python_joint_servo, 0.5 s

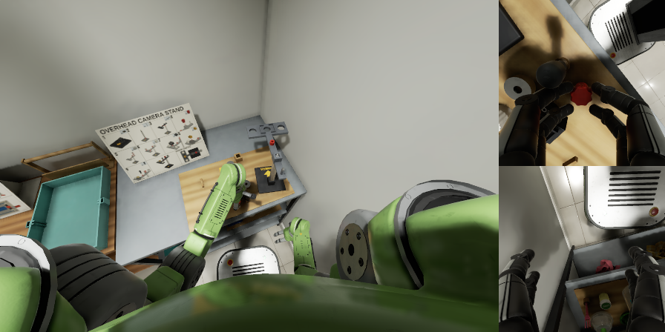R joints 21 -27 10 73 162 66 51, 216 -249 648, 0 0 -100, 0 100 0, 126, tips 18 -74 147, 18 74 147, -18 74 147, -18 -74 147. L joints -32 -20 43 81 131 132 134, 374 15 910, 0 1 -100, -87 50 0, 24, tips 19 20 146, 18 -20 146, -18 -19 146, -18 19 146. Torso joints 834. Base. Head -7 59. Camera 99 -9 1666, 52 -7 -85, -13 -99 0
right.servo_j([0.362, -0.466, 0.180, 1.267, 2.828, 1.152, 0.895])
right.gripper.move(0.126)
right.move_thumb(0.018, -0.074, 0.147)
right.move_index(0.018, 0.074, 0.147)
right.move_middle(-0.018, 0.074, 0.147)
right.move_ring(-0.018, -0.074, 0.147)
left.servo_j([-0.561, -0.348, 0.747, 1.420, 2.294, 2.300, 2.337])
left.gripper.move(0.024)
left.move_thumb(0.019, 0.020, 0.146)
left.move_index(0.018, -0.020, 0.146)
left.move_middle(-0.018, -0.019, 0.146)
left.move_ring(-0.018, 0.019, 0.146)
torso.move(0.834)
base.move(0.000, 0.000, 0.000)
head.move(-0.127, 1.024)

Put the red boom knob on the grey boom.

left.servo_j([-0.556, -0.334, 0.705, 1.421, 2.338, 2.245, 2.369])
left.gripper.move(0.025)
left.move_thumb(0.019, 0.019, 0.147)
left.move_index(0.018, -0.018, 0.147)
